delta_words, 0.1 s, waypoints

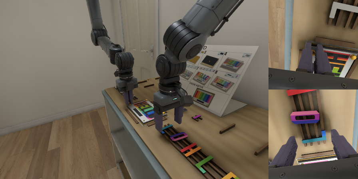R 99 295 379, 0 100 0, -90 0 -43, 74. L -52 305 585, 0 100 0, 90 0 43, 11. Base. Camera 348, -3 38 92, 100 8 0

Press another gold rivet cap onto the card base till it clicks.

R away 1 tipaway 0 L down 4 cw 1 close 11 B500500500
